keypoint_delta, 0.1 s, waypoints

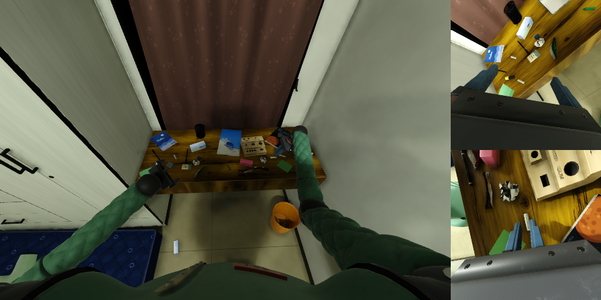R 354 856 713, -45 89 -2, -4 1 100, 17. L -286 700 464, 5 65 76, 57 60 -56, 110. Base. Camera 912, 0 76 65, 100 0 0

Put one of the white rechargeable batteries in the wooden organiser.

R462490499554520492554520510 L500500500 B500500500
